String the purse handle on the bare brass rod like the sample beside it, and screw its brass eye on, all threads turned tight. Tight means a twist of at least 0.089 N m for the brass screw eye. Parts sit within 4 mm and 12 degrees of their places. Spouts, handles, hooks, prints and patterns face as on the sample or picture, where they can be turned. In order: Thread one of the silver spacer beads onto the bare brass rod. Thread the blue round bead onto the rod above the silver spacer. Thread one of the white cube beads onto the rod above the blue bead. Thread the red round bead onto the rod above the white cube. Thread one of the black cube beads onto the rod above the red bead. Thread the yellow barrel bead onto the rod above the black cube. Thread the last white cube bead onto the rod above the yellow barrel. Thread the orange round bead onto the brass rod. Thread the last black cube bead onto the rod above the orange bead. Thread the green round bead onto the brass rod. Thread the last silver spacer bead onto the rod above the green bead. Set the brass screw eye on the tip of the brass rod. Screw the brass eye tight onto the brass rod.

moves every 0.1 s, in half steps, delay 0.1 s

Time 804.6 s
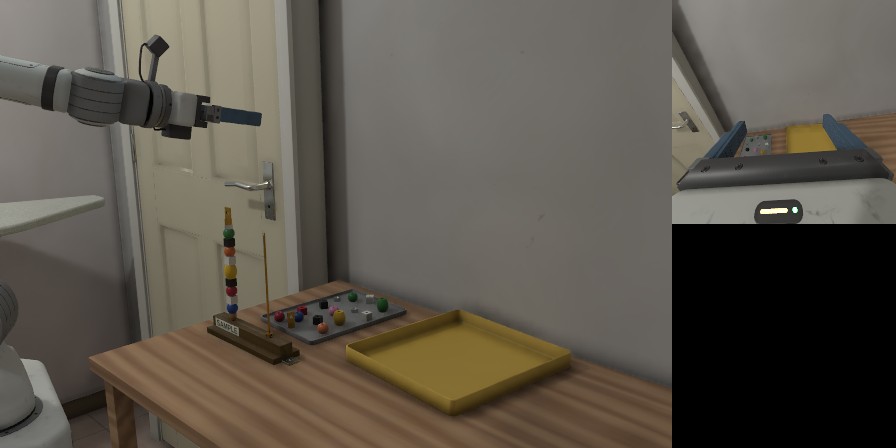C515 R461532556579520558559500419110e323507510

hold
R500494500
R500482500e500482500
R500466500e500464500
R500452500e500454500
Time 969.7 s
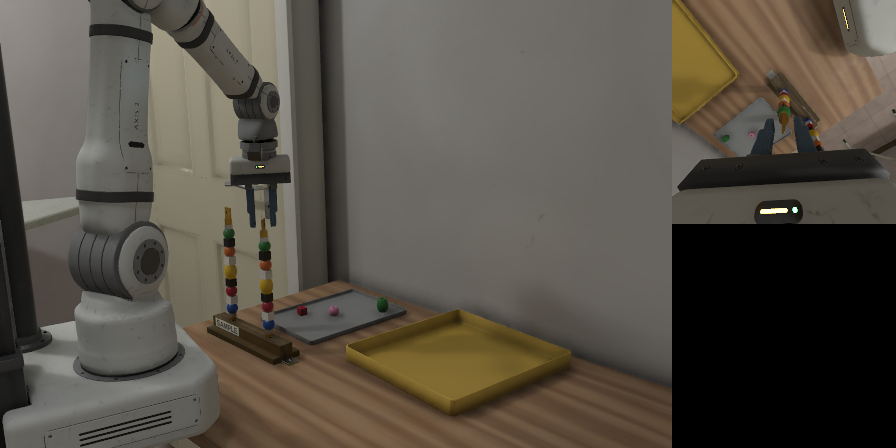C515 R463589602500600500404500470027e425480534

R500500500500382500500
R500500500500384500500
R500500500500384500500
R500500500500384500500
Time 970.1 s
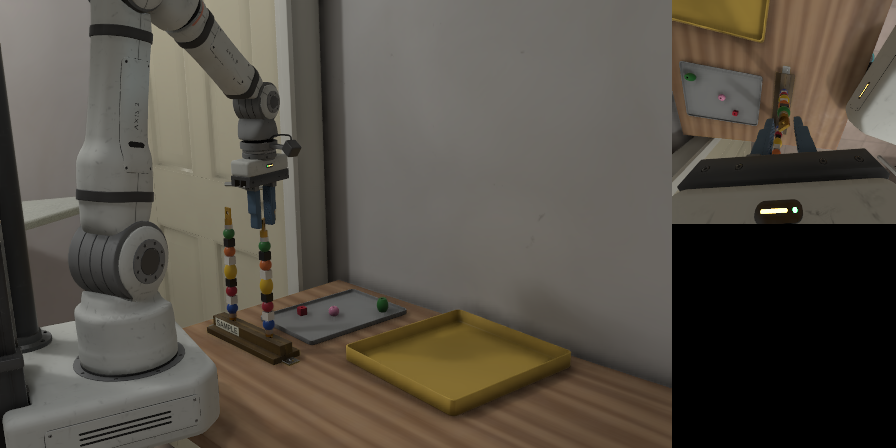C515 R463590602500600500448500414027e425480534

R500500500500382500500
R500498500500382500500
R500498500499384502500
R500500500499392502500
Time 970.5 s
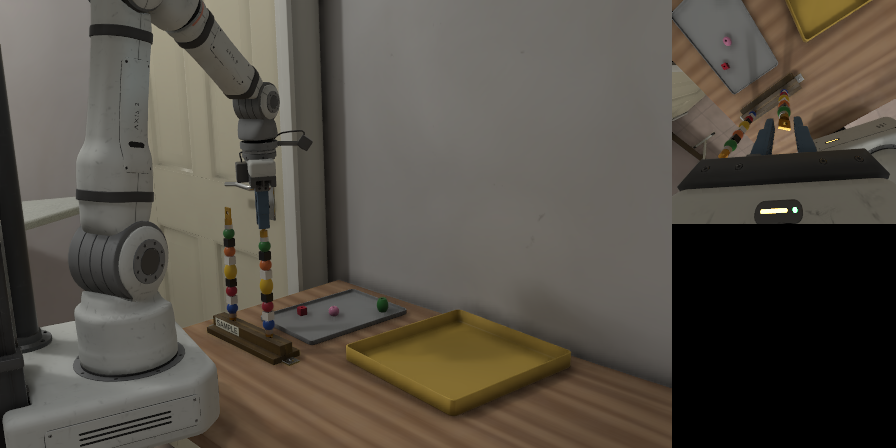C515 R463590602500600500529500404027e425480534

R500500500502430501500
R501500498502472501500
hold
R500500500500500500473
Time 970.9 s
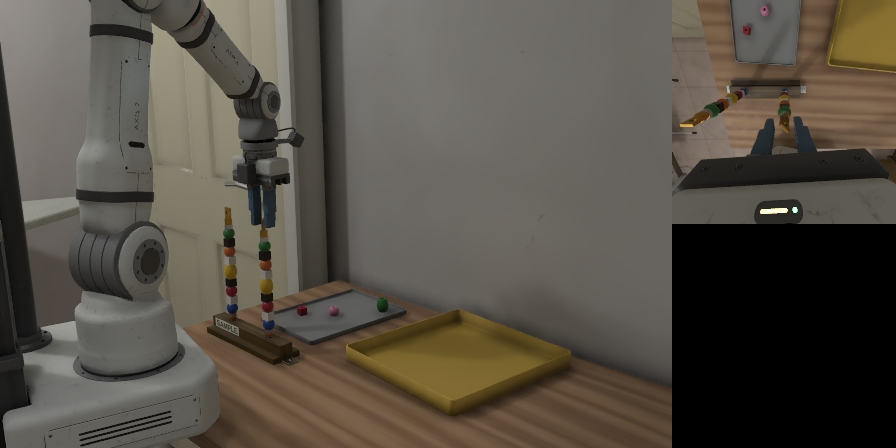C515 R463589602500600500572500431027e425480534

hold
hold
hold
hold
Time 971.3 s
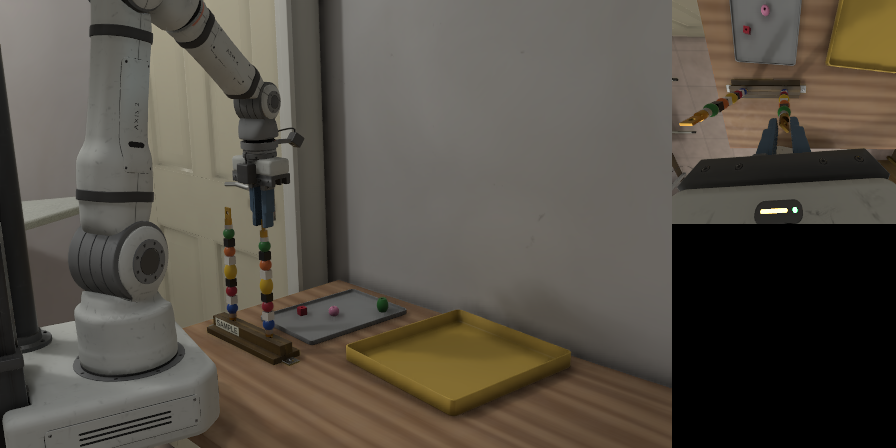C515 R463589602500600500572500431009e425480534

hold
R500500500500508500500
R500500500500546500500
R500500500500588500500
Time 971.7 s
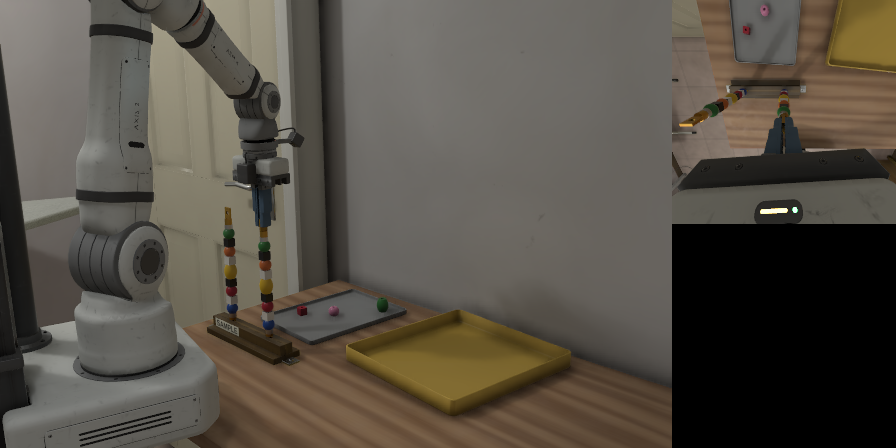C515 R463589602500600500569500427003e425480534

R500500500498612499500
R500500500498616499500
R500500500500616500500
R500500500500616500500
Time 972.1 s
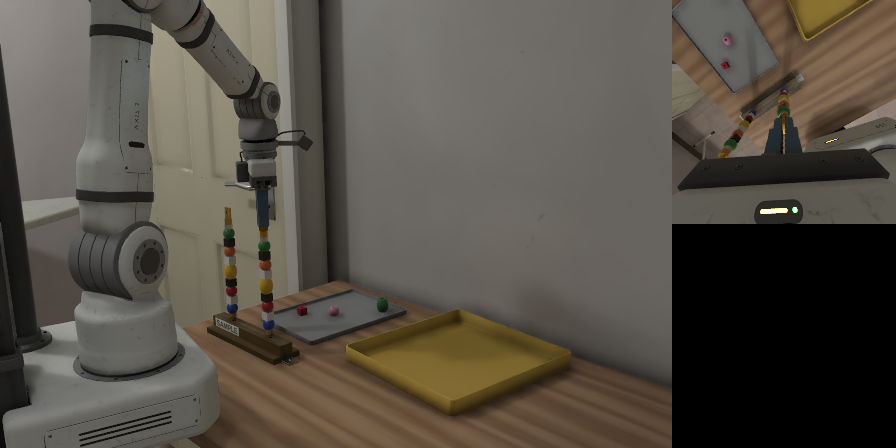C515 R463590602500600500499500400003e425480534

R500500500498618499500
R500500500498614499500
R500500500500588500500
R500500500500460500500
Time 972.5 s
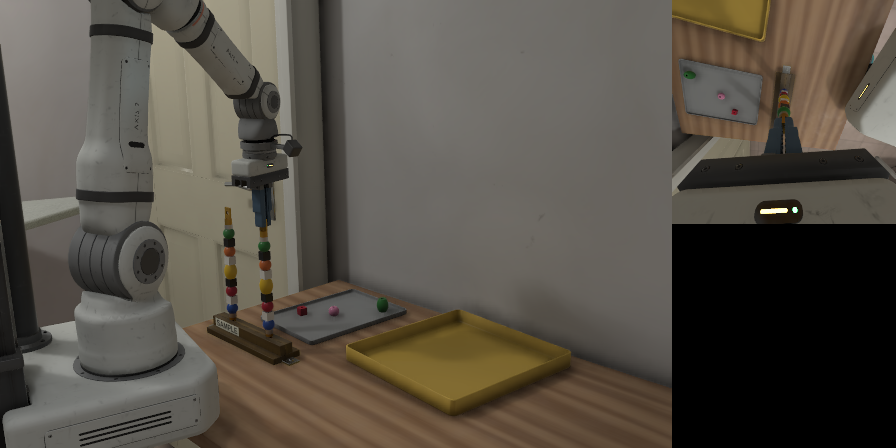C515 R463590602500600500428500431003e425480534

hold
hold
hold
hold
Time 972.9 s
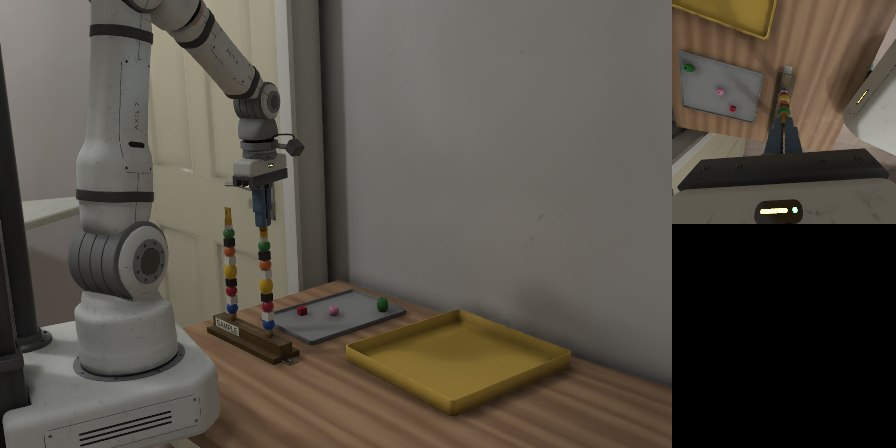C515 R463590603500600500447500415003e425480535

R501502498500526500500
R501502498500550500500
R501504498500552500500
R500504500500540500500
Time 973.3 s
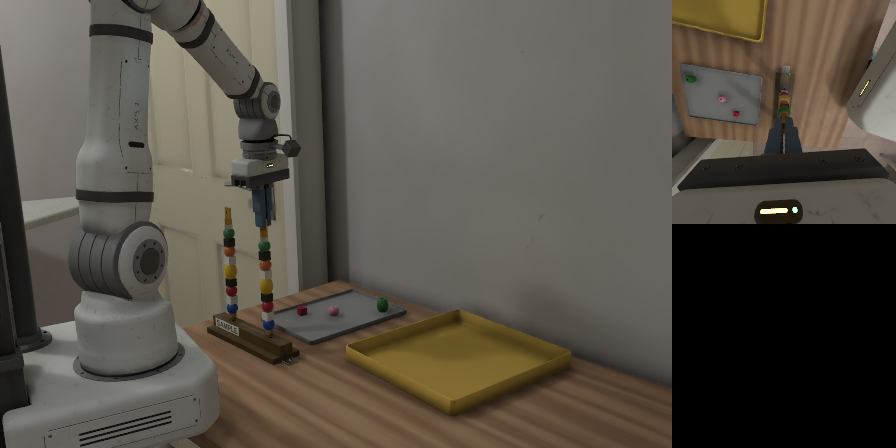C515 R463590602500600500434500425003e425480534

R500504500500530500500
R500504500500520500500
hold
R500502500500506500500
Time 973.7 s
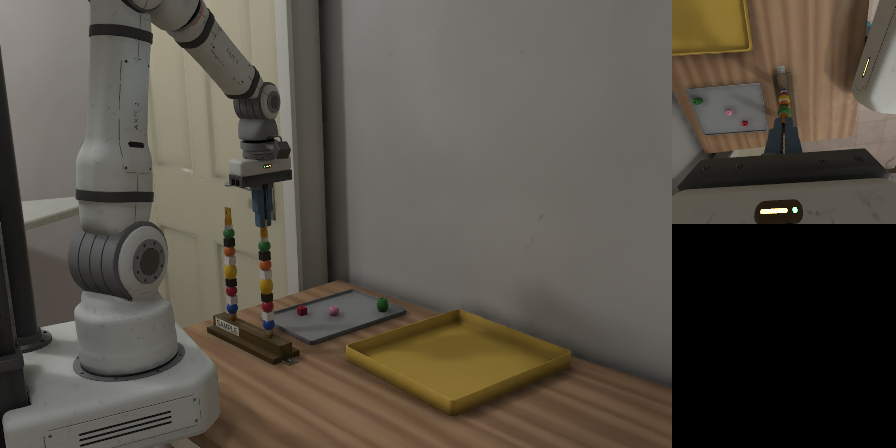C515 R463590602500600501420500440003e425480534

hold
hold
R500504500500494500500
R500504500500488500529
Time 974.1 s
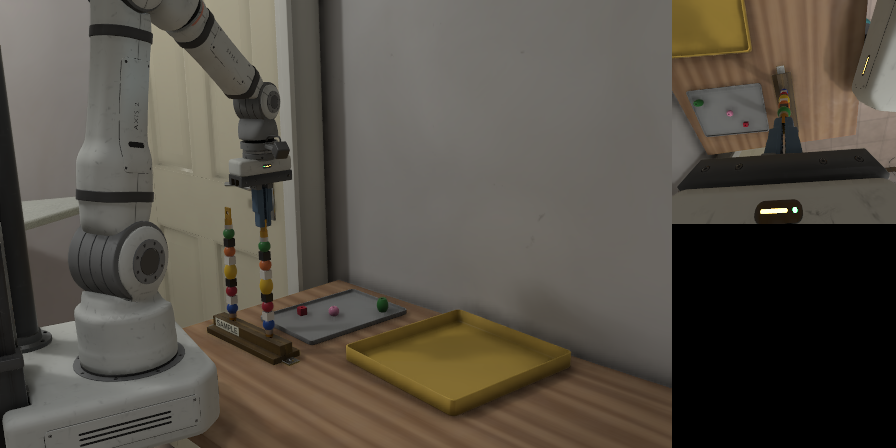C515 R463590602500600501420500440003e425480534

R500504500500490500500
hold
hold
hold
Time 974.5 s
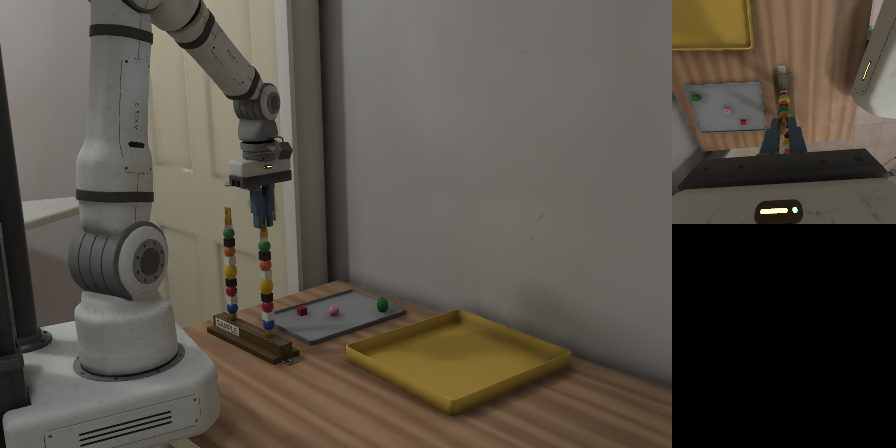C515 R463590602500600500423500436021e425480535

hold
R500496500
R500484500
R501472498
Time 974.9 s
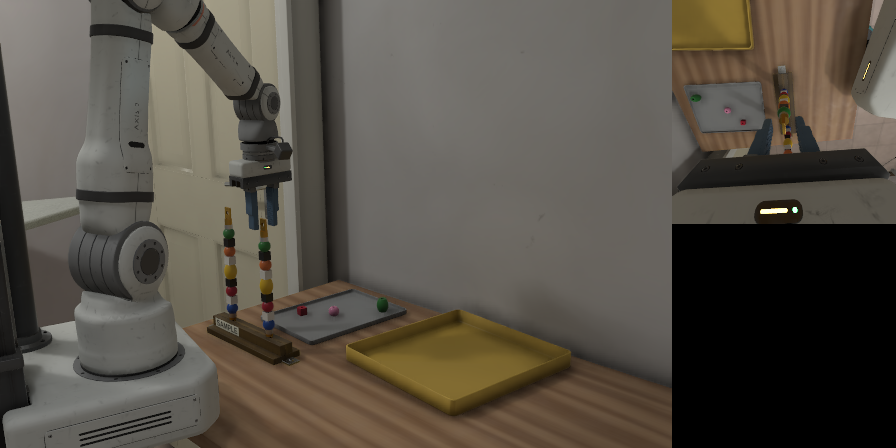C515 R463590602500600500423500436032e425480534

R501460498
R504454498
R514454493
R529458485
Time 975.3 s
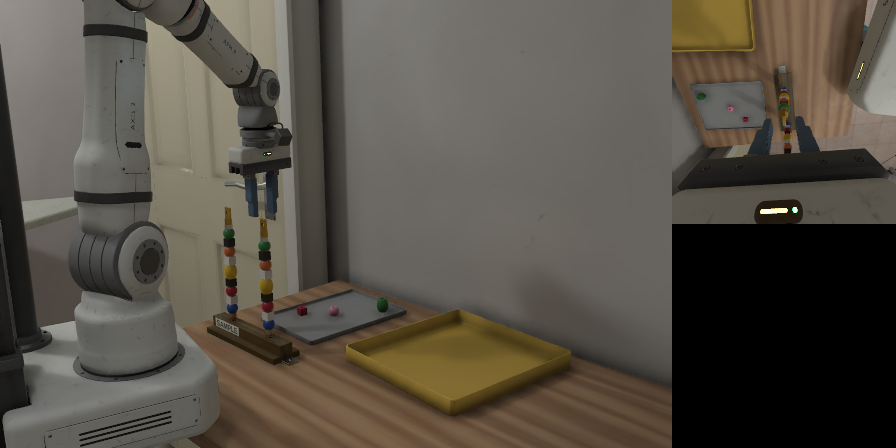C515 R464581602500600501423501436032e423480530

R540464479
R547470476
R540476479
R532482485
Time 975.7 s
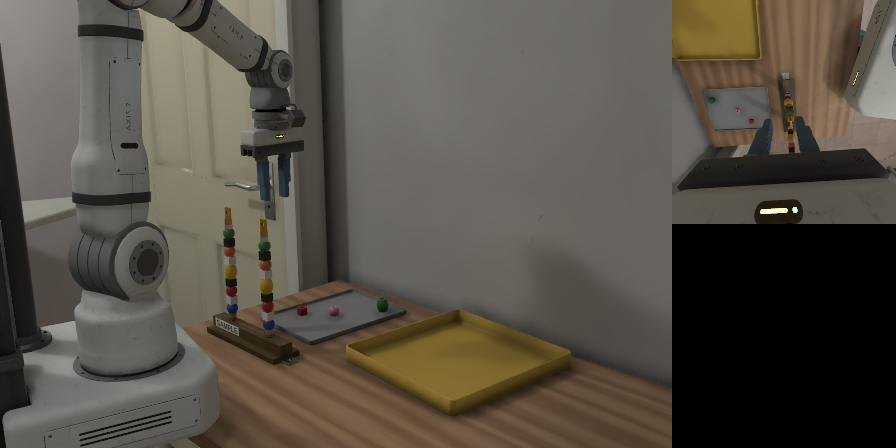C515 R472574598500600501423500436032e422479528

R517492492
R507498497
hold
hold
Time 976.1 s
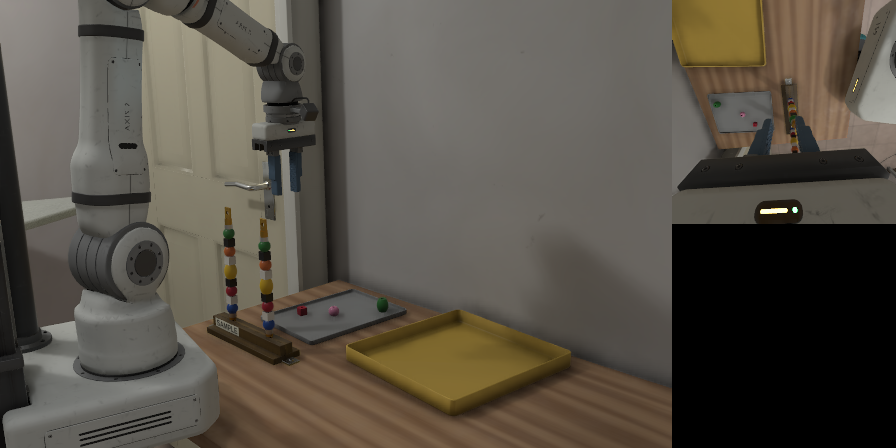C515 R475573596500600500423500436032e423479527

hold
hold
hold
hold
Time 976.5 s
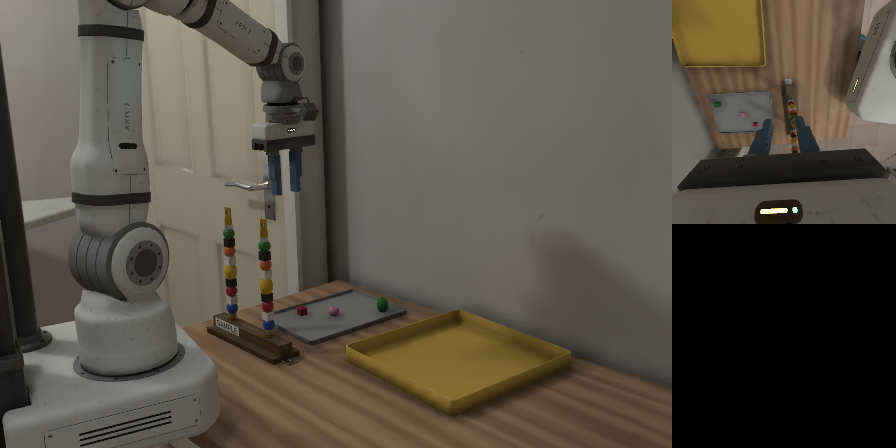C515 R475573596500600500423500436032e422479527

hold
hold
hold
hold
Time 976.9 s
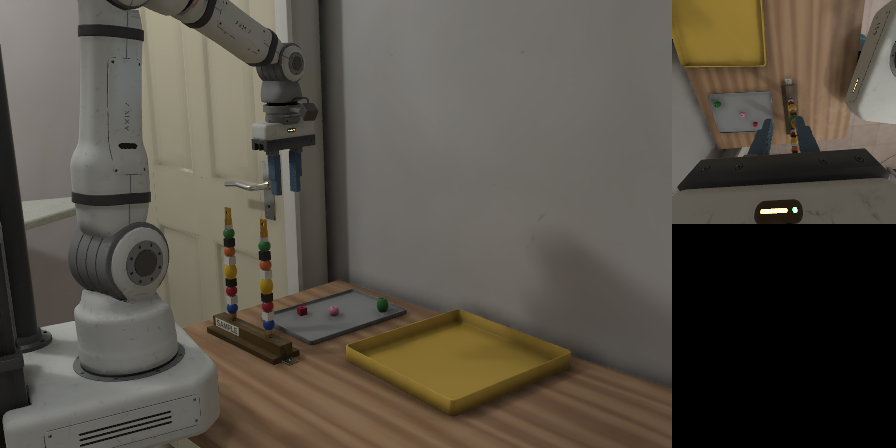C515 R475573596500600500423500436032e422479527

done
